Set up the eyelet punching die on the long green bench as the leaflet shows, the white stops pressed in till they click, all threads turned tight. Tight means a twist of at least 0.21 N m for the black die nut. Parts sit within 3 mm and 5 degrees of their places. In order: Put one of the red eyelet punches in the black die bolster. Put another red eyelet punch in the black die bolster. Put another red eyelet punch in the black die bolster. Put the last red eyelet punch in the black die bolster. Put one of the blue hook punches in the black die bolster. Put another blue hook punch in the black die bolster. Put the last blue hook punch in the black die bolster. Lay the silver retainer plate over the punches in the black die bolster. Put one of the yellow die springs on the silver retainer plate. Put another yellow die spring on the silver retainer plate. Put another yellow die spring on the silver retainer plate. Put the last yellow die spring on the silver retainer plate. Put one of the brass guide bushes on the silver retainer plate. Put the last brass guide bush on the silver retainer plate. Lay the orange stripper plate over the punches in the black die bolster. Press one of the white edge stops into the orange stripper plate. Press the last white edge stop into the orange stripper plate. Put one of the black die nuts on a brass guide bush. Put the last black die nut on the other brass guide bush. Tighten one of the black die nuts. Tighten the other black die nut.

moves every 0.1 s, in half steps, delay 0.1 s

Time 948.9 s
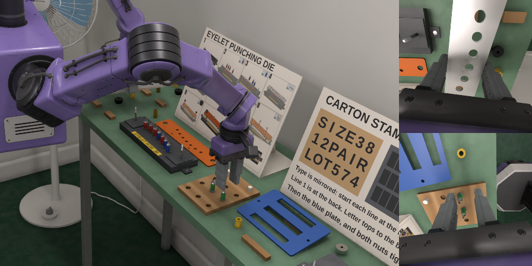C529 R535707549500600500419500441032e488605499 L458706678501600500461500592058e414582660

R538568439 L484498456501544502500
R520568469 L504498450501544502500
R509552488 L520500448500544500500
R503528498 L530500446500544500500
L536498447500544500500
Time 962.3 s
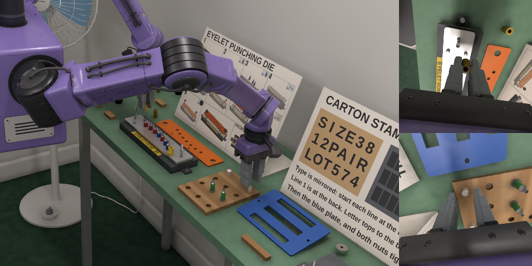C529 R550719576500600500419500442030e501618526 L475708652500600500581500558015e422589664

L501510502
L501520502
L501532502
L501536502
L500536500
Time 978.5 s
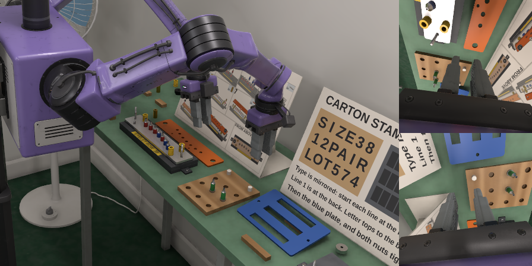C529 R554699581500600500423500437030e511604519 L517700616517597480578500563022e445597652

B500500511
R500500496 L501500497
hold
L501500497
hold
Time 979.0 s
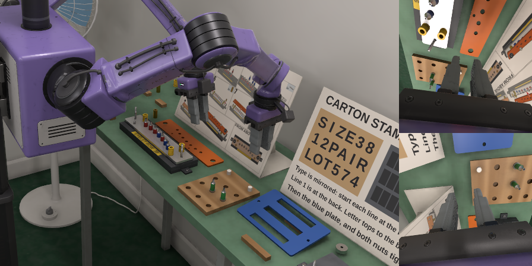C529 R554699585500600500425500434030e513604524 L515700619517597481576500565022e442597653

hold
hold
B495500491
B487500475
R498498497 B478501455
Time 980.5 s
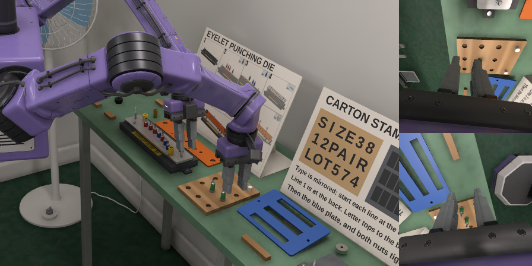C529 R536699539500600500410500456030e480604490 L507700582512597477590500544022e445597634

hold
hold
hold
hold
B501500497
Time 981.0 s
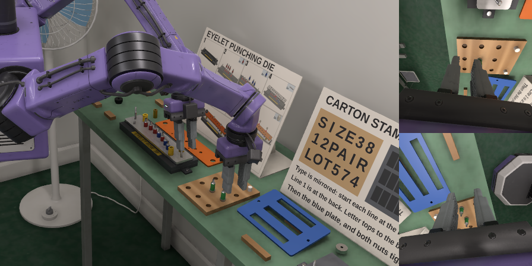C529 R535699539500600500410500456030e480604490 L507700582512597477590500544022e445597634

B503500488
B506500474
R501502497 B509500460
L502500496 B511499448
B513499438
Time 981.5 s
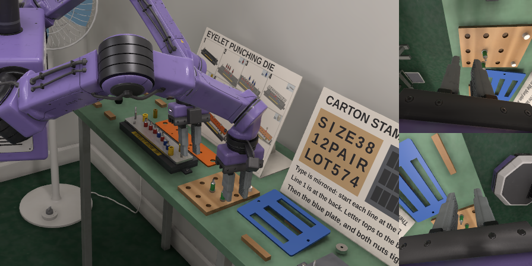C529 R535699525500600500406500465030e475604482 L511700571509597476594500535022e454597628

R500500496 L500500496 B515499430
B517499425
B518499420
B519499418
B519499419
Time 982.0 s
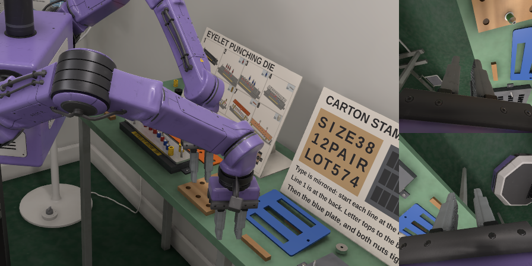C529 R528699488500600500400500491030e458604463 L517700539502597474600500508022e477597609

B518499422
R498498501 B516499426
B514499433
B513499443
B511499455
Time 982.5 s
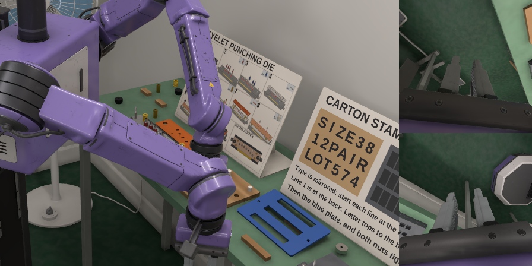C529 R512699457500600500401500516030e439604450 L514700508496597475599500483022e494597587

R502500503 B508500467
L502500503 B504500480
B500500490
R500496504 L500498504 B489500485
R499498503 B475500469
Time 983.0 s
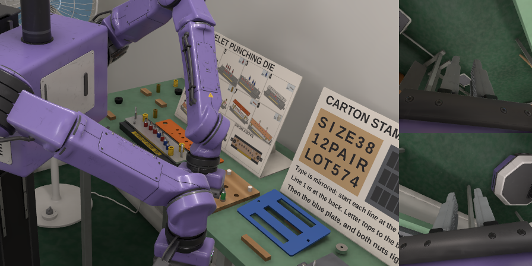C529 R506700449500600500403500523030e433604447 L512700500494597475597500476022e497597580

L494496501 B461501450
R487494498 B455502441
B456502442
L498500501 B466501456
B482500477
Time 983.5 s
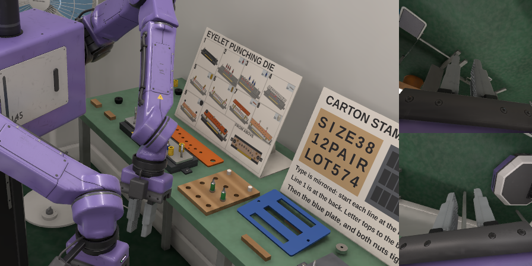C529 R464699443501600500409501541030e392604455 L479699493490597476591499459022e480597574

B493500498
R513506499 L513506499 B494500516
B487500532
R499496506 B480499546
L494492509 B473499557
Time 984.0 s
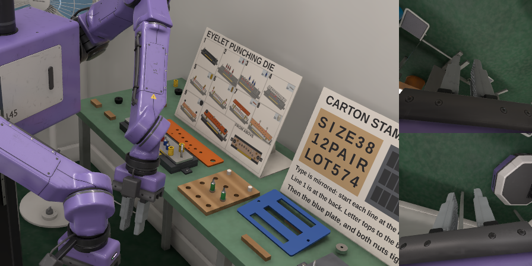C529 R468700449500600501407500537030e393604457 L480700499490597476593500463022e477597578

R500494507 B469498566
L502500503 B465498573
R503502501 B464497578
B463497578
B463497578
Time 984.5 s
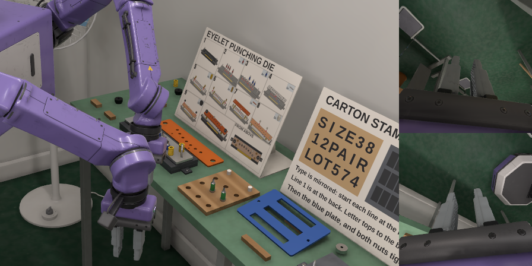C529 R483699485500600500400500509030e410604472 L481700536498597474600500490022e455597613

R498498501 B465498573
B468498567
B473498558
R501502497 B478499547
R501500497 L501500497 B484499533
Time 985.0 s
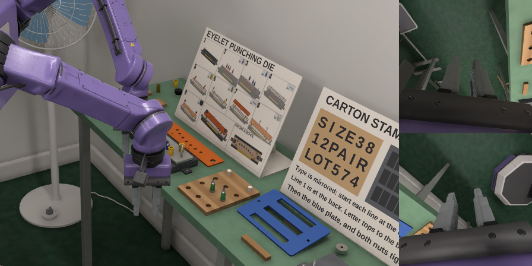C529 R486699515500600500401500487030e418604487 L473699565504597474599500513022e431597634

B491500519
R500502496 B500500511
R501502494 L502502496 B511500517
R503504498 B524500534
L507504503 B536501554
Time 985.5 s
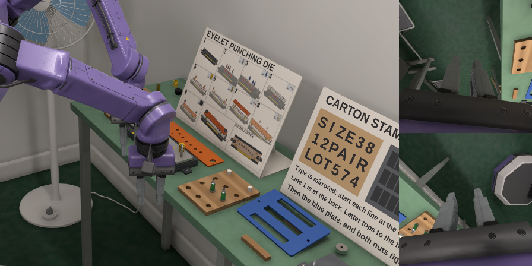C529 R489699521501600500402501482030e421604489 L473699571506597475598499518022e428597637

R508504509 B544502566
B547503571
B545503566
B539502556
B528501541
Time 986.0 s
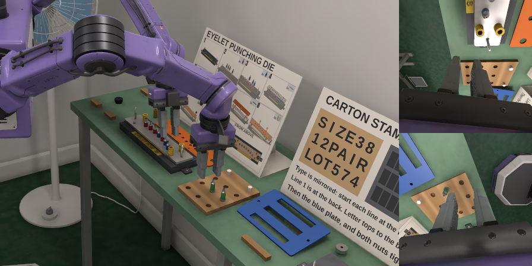C529 R526700559500600500409500459030e468604512 L498700603510597476591500541022e438597656

R495496496 B515501523
R494496494
L494496494
R496496493
R501500497
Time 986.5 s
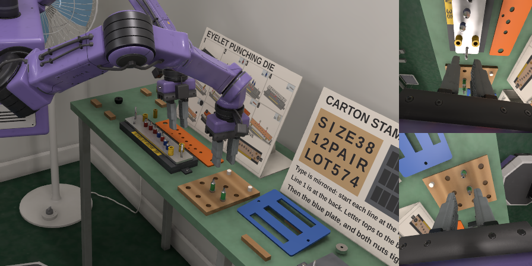C529 R529699565500600500411500455030e475604516 L500699608512597477590499544022e438597660

hold
hold
hold
hold
hold
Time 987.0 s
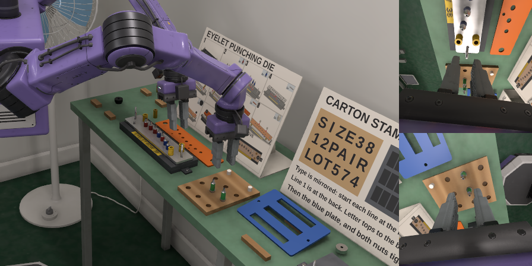C529 R530699565500600500411500455030e474604516 L501700608512597477590500544022e439597659

hold
L498500513500500500510
L494502528
L488502557503498501500
L483504583504496502500
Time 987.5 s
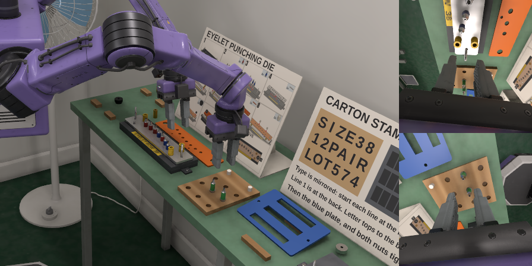C529 R530699565500600500411500455030e474604516 L500700612512597477590499544032e438597662

L480504609505496504500
L477506622507496503500
L476506628507496503500
L474508629507496503500
L476506628508496505500
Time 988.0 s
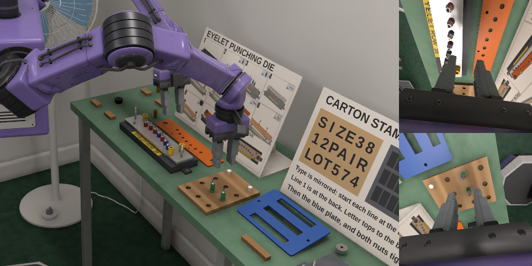C529 R530699565500600500411500455030e474604516 L496701635511598481588499547032e433594672

L477508630508496505500
L480506630508496505500
L485506632507496503500
L489506631507494503500
L492508632508494505500
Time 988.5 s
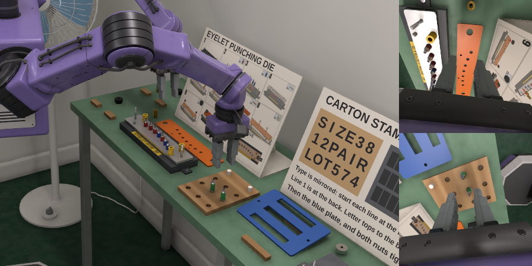C529 R530699565500600500411500455030e474604516 L491703666508599486587500550032e424594689

L497508631
L501508631508496505500
L504506632507496503500
L508506631508496505500
L510506630507496503500
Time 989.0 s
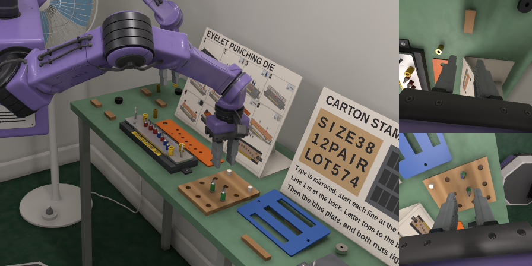C529 R530699565500600500411500455030e474604516 L491704691506599490585500552032e421598697

L513508631508496505500
L514506630507494503500e504546533
L514508630507494503500e509550530
L515516627507494503500e516558526
L514528621508496505500e526566519
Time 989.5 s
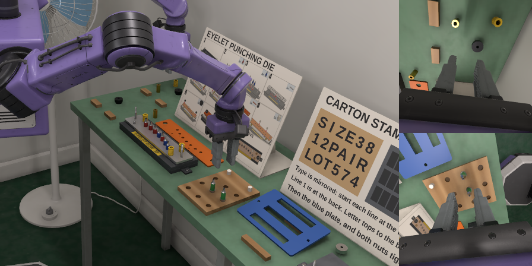C529 R530699565500600500411500455030e474604516 L494706723503600495583500556032e422610706

L511552597508496505500
L509570567508496505500
L505570535
L503552512504498500500
L501528502
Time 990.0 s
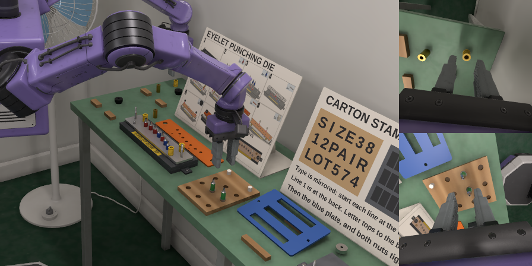C529 R530699565500600500411500455030e474604516 L495718737499600499582501558032e428623707

L502510499502498499500
hold
hold
hold
L500514500
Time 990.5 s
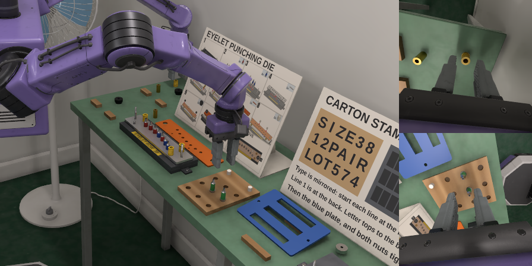C529 R530699565500600500411500455030e474604516 L495720737500600500581500559032e428624707

L498526501
L498536501
L498534501
L500522500
L500510500
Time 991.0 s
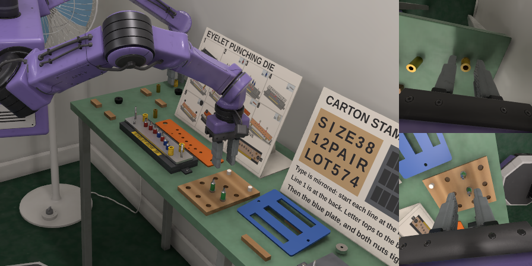C529 R530699565500600500411500455030e475604516 L495726737500600500581500559032e430628707

hold
hold
L500500500500500500476
hold
hold
hold
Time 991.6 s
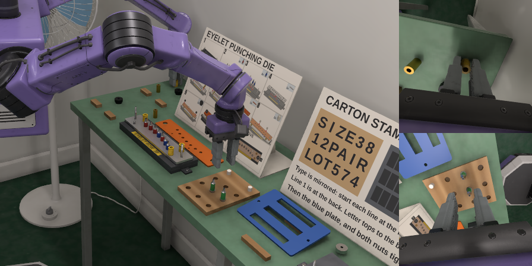C529 R530699565500600500411500455030e475604516 L495726737500600500581500559015e430628707

L500492500
L500482500
L500458500
L499430498
L496408486
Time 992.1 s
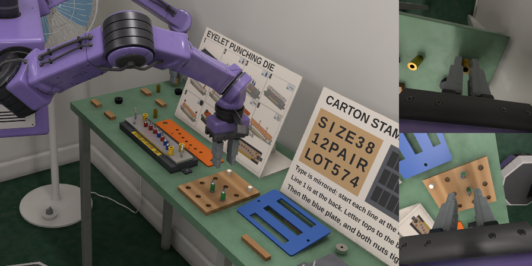C529 R530699565500600500411500455030e475604516 L495720737500600500581500559015e428624707

L488398465
L479414435
L469442408
L464472388
L462490378
